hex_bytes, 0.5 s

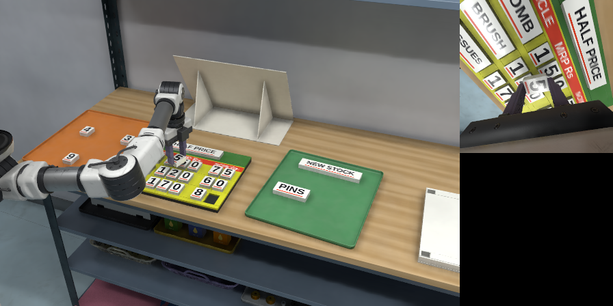R -175 848 1284, 0 100 1, 61 -1 79, 45. Base. Camera 1801, -1 55 84, 100 1 0

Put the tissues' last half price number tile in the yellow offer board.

25A66780480E7FE5C5AE7800800800
